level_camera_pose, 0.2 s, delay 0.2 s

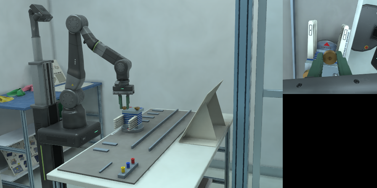R -112 422 1655, -1 100 -1, -98 0 20, 27. Base. Camera 585, -1 21 98, 100 4 0
R472606664499600499402500520027 B500500500

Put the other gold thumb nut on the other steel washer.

R473606680500600500400500498000
